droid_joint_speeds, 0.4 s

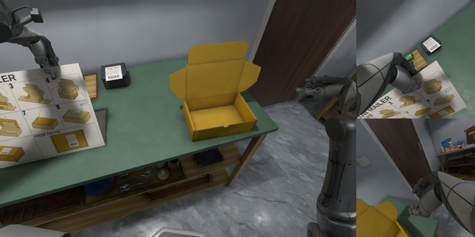R joints 15 22 9 140 17 -87 85, 592 -330 226, 65 59 -48, 67 -74 -1, 37, tips 14 24 134, 25 77 135, 6 78 136, -11 78 131. L joints 89 102 -85 126 81 -71 69, 535 455 248, -20 -8 -98, -90 -38 21, 2, tips 17 -39 134, 25 -57 135, 7 -57 136, -11 -58 131. Torso joints 626. Base. Camera 131 10 561, 64 8 -76, 12 -99 0

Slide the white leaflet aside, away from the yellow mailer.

[0.00, 0.00, 0.00, 0.00, 0.00, 0.00, 0.00, 0.64, 0.000, 0.000, 0.000, 0.000, 0.000, 0.000, 0.000, 0.000, 0.000, 0.000, 0.000, 0.000, -0.05, 0.13, 0.00, -0.03, 0.04, 0.06, -0.17, 1.00, 0.008, -0.076, -0.039, -0.011, 0.045, -0.021, -0.002, 0.020, -0.013, 0.000, 0.012, -0.005, 0.000, 0.000, 0.000, 0.000]
